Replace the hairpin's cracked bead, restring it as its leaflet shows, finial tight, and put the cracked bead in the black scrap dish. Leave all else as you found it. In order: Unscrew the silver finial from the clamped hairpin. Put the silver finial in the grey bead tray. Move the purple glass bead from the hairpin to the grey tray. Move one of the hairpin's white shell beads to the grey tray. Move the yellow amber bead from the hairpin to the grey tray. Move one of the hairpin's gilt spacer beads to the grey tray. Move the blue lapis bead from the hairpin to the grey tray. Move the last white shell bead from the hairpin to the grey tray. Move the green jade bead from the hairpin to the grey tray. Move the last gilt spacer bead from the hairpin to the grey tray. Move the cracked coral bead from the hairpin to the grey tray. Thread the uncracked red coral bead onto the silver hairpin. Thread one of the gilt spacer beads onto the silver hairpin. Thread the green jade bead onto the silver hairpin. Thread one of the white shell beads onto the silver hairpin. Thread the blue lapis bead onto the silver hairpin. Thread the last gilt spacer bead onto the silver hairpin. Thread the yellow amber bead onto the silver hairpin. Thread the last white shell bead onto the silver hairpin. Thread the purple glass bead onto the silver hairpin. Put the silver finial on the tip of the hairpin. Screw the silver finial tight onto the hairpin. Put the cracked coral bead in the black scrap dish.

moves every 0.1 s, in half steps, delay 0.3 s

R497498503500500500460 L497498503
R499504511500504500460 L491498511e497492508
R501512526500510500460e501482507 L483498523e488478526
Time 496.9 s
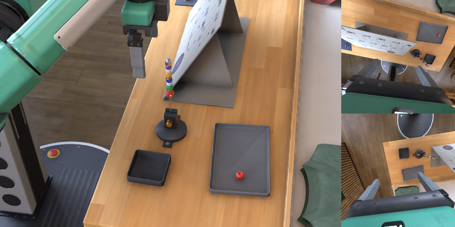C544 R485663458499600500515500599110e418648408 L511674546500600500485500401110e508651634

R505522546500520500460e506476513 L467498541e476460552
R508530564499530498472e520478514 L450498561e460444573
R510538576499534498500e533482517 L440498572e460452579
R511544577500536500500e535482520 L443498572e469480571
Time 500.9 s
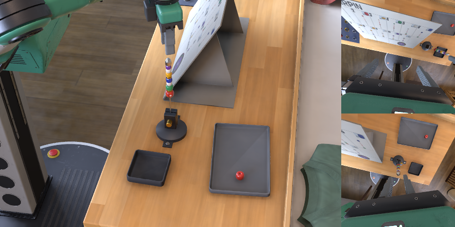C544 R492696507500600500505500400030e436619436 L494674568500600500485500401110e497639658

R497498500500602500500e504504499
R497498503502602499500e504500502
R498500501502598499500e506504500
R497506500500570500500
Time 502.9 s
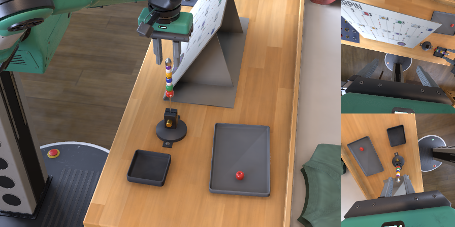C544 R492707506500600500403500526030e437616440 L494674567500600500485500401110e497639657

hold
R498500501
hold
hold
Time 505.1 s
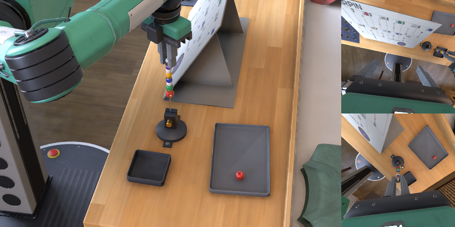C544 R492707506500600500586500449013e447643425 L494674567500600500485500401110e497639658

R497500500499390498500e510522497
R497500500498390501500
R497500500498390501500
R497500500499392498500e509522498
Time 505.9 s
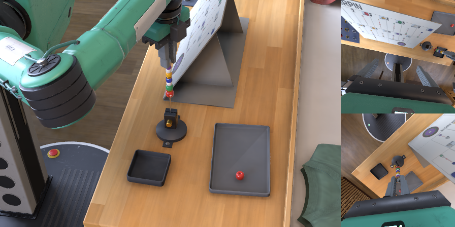C544 R492707506500600500547500589013e450652422 L494674567500600500485500401110e497639658

R497502500497390500500e510520499
R497502500497398500500
R497502500500436500500
R497502500500476500500
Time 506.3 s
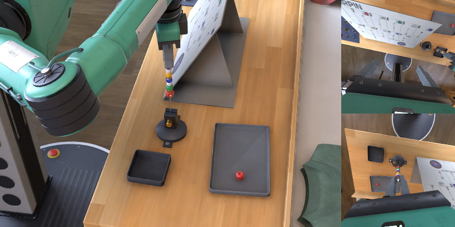C544 R492707506500600500468500595013e452657422 L494674567500600500485500401110e497639657

hold
hold
R497502500498502501512
hold
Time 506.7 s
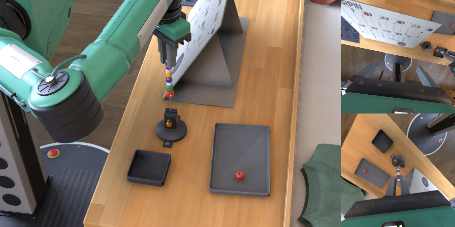C544 R492707506500600500434500575013e453659422 L494674567500600500485500401110e497639657

hold
R497498500
R497496500500508500500
R498496501502546499500e496488501
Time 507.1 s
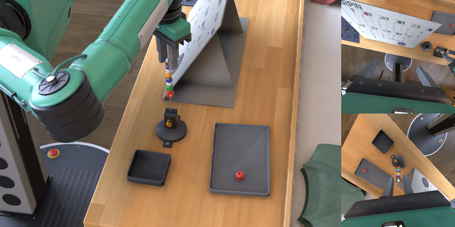C544 R492708506500600500434500575025e453659422 L494674567500600500485500401110e497639657

R498498501502588499500
R497498503500608500500e495480504
R497498503500610500500
R498498501500612500500e495478504
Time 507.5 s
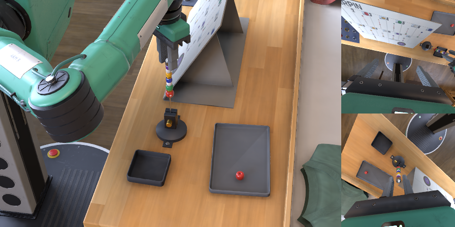C544 R492708506500600500453500588025e452657422 L494674567500600500485500401110e497639657

R498498501502612499500
R498498501502612499500e494478505
R498500501501612502500
R498498501500612500500e494478505
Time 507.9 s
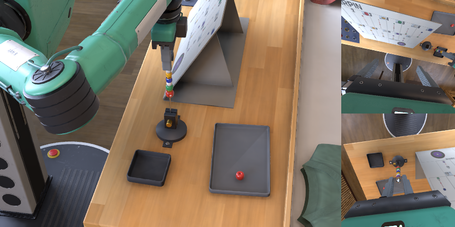C544 R492708506500600500533500594025e451652423 L494674567500600500485500401110e497639657

R498498501502612499500
R497498503502612499500e491476505
R497498500500612500500
R498496501500612500500e494474508
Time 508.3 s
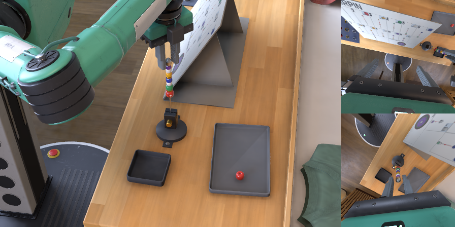C544 R492708506500600499592500539025e449647424 L494674567500600500485500401110e497639657

R498498501502612499500
R498498501502612499500e492472509
R496498501500612500500
R498498501502612499500e492472512
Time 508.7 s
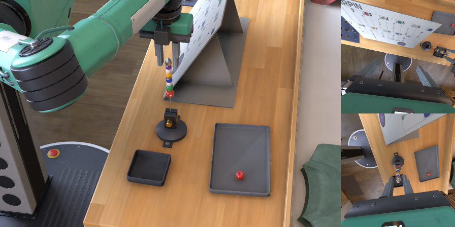C544 R492708506500600500591500458025e447642425 L494674567500600500485500401110e497639657

R498498501502612499500
R498498501502612499500e492470515
R498498501501612502500
R497498503501610502500e492468518
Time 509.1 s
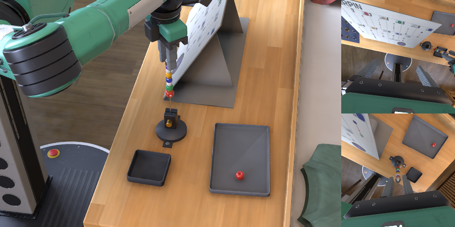C544 R492708506500600500530500405025e445636427 L494674567500600500485500401110e497639657

R498498501500612500500
R497498500500612500500
R498498501502612499500e488464523
R498498501502612499500
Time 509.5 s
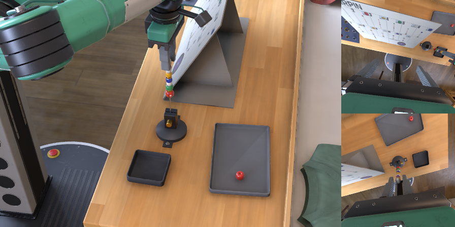C544 R492708506500600500450500414025e442629431 L494674567500600500485500401110e497639657

R497496503500612500500
R496498501501612502500e489458533
R498498501501604502500
R498498501500564500500
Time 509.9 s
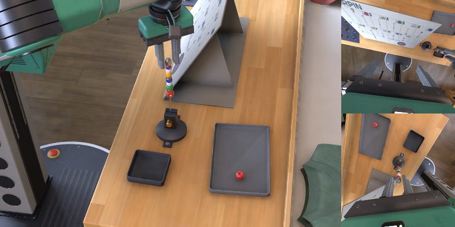C544 R492708506500600500402500480025e439621436 L494674567500600500485500401110e497639657

R498498501500524500500
hold
R499498498500500500475
hold
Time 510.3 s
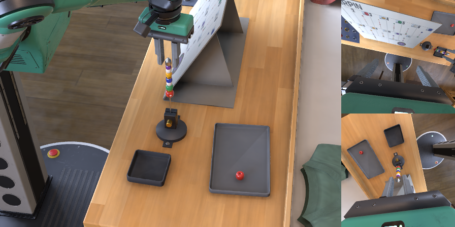C544 R492708506500600500408500538025e437615440 L494674567500600500485500401110e497639657

hold
hold
hold
hold
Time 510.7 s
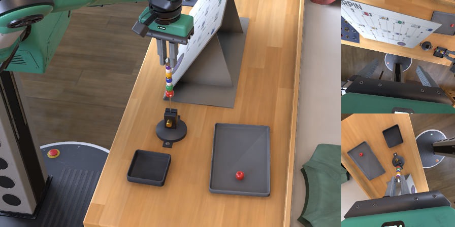C544 R492708506500600500408500539013e437615440 L494674567500600500485500401110e497639657

R498498501499454498500
R498498501499406498500
R498498501500388500500
R498498501500388500500
R498498501499388498500e516538476
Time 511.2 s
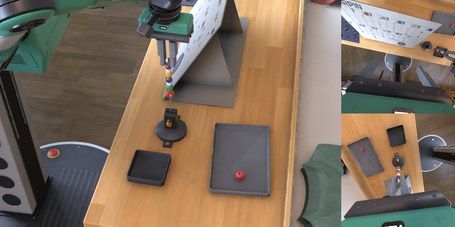C544 R492708506500600500400500507013e439619437 L494674567500600500485500401110e497639657

R498498501499388498500
R498498501499388498500
R497498500500388500500e513536481
R497500500500388500500
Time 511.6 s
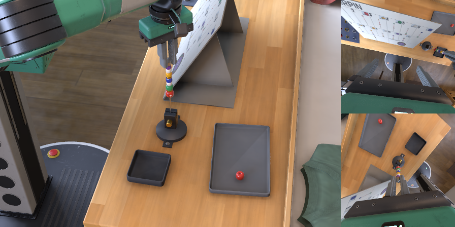C544 R492708506500600499428500430013e442627432 L494674567500600500485500401110e497639658

R497500500500388500500e512532487
R497500500499388498500
R497500500499388498500
R497500500498390501500e513530491
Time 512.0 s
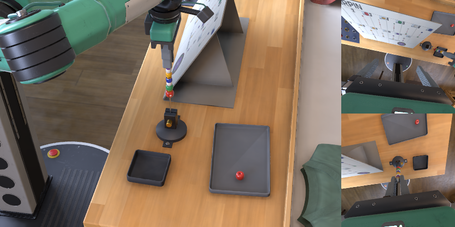C544 R492707506500600500503500400013e444635428 L494674567500600500485500401110e497639658

R497500500498390501500
R497500500497388500500e512526492
R497500500499388498500
R497500500500388500500e510526494
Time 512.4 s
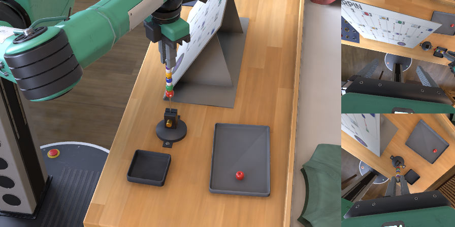C544 R492707506500600500576500435013e447641425 L494674567500600500485500401110e497639657

R497500500498388501500
R497500500497388500500
R497500500499388498500e510524497
R497500500500388500500
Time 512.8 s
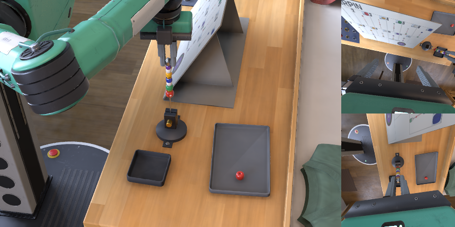C544 R492707506500600500599500513013e449646424 L494674567500600500485500401110e497639657

R497500500498388501500e510522497
R497500500497388500500
R497500500499388498500e509522498
R497500500500388500500
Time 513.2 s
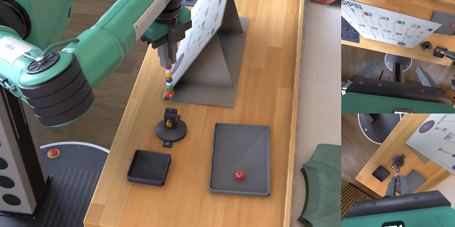C544 R492707506500600500558500582013e450651423 L494674567500600500485500401110e497639657

R497500500498388501500e510520499
R497500500497388500500
R497500500497396500500
R497500500498434501500
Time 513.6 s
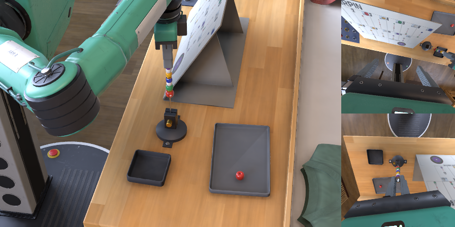C544 R492707506500600500478500598013e452656422 L494674567500600500485500401110e497639658

hold
hold
hold
R497500500500500500513
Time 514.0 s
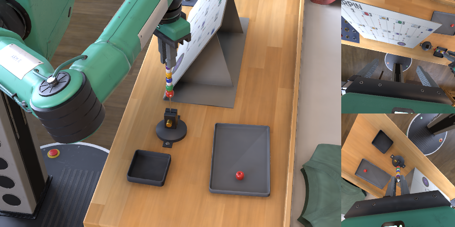C544 R492707506500600500434500575013e453659422 L494674567500600500485500401110e497639658

hold
hold
hold
R498498501500526500500e498488504
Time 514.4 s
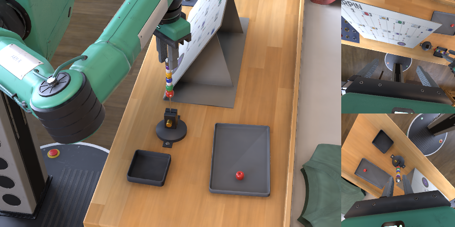C544 R492708506500600500434500575026e453659422 L494674567500600500485500401110e497639658

R498498501500570500500
R498496501500600500500
R498498501502610499500e494480502
R498498501502612499500
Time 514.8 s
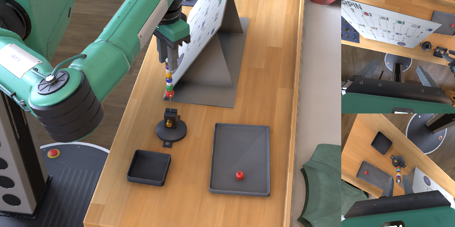C544 R492708506500600500453500588026e452657422 L494674567500600500485500401110e497639657

R496498501500612500500e494478505
R497498503500612500500
R498498501502612499500e494478505
R498498501502612499500
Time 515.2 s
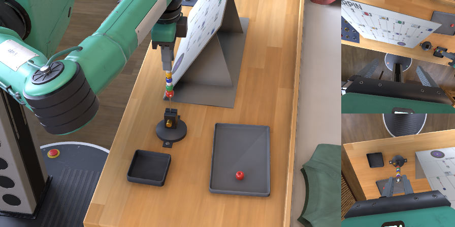C544 R492708506500600500533500594026e451653423 L494674567500600500485500401110e497639657

R497498500503612500500e492476506
R498498501503612500500
R498498501500612500500
R498498501500612500500e496476511
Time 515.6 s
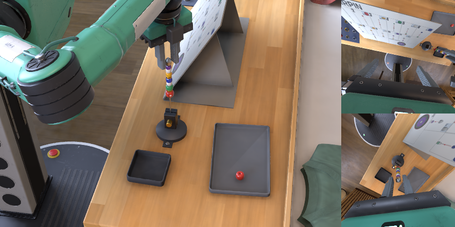C544 R492708506500600500592500539026e449648423 L494674567500600500485500401110e497639657

R498498501502612499500
R498496501502612499500
R496498501500612500500e493474511
R497498500500612500500
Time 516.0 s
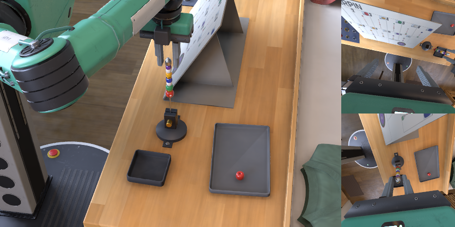C544 R492708506500600500591500458026e447643425 L494674567500600500485500401110e497639657

R498498501502610499500e492470512
R498498501502610499500
R497498503501612502500e492468515
R497498503501612502500
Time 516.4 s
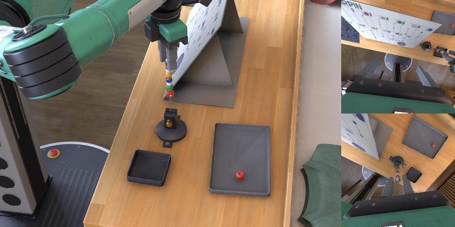C544 R492708506500600500530500405026e445637427 L494674567500600500485500401110e497639657

R498498501500612500500
R498498501502612499500e490466519
R498498501500612500500
R498496501500612500500
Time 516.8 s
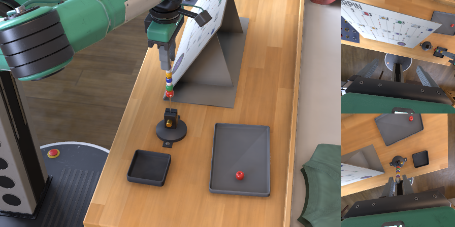C544 R492708506500600500450500414026e443630430 L494674567500600500485500401110e497639657

R498498501500612500500e488464526
R497498500500612500500
R498498501502610499500
R498498501502586499500e489466528
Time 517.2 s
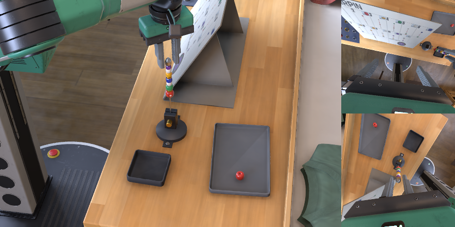C544 R492708506500600500402500480026e440622435 L494674567500600500485500401110e497639657

R496498501500544500500
hold
hold
R500498500500498500475
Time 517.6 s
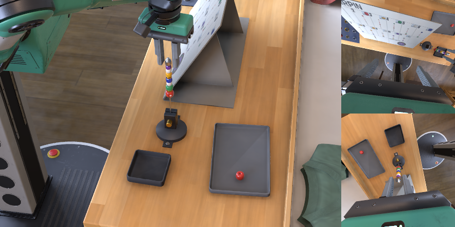C544 R492707506500600500408500539026e437615440 L494674567500600500485500401110e497639657

hold
hold
hold
hold
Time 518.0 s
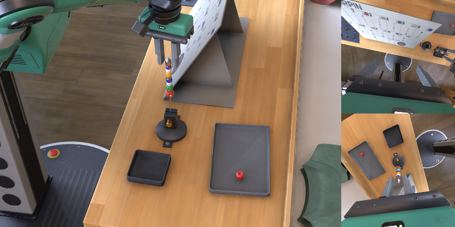C544 R492707506500600500408500539013e437615440 L494674567500600500485500401110e497639657

hold
R497498500500454500500
R497498500500408500500
R497498500500390500500
R498498501499388498500
R498498501499388498500e517536477
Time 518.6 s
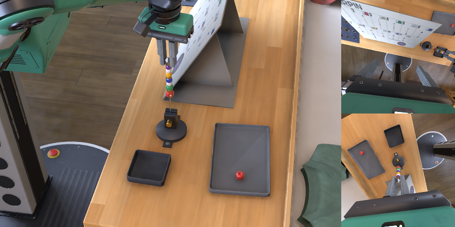C544 R492707506500600500401500517013e439619437 L494674568500600500485500401110e497639658

R497498500499388498500
R497498500499390498500
R497498500499388498500e514534485
R497498500500388500500
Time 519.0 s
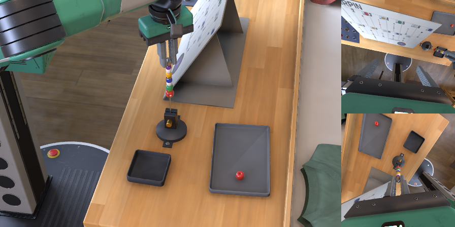C544 R492707506500600500421500438013e442628431 L494674567500600500485500401110e497639658

R497498500498388501500
R499498498497390500500e515530490
R499498498499388498500
R497498500499388498500
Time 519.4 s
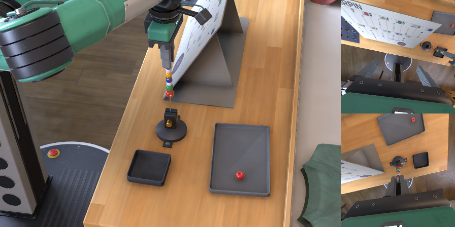C544 R492707506500600500493500400013e445635427 L494674567500600500485500401110e497639658

R497498500500388500500e510526494
R497498500500388500500
R497496500499388498500
R497496500497388500500e512524495
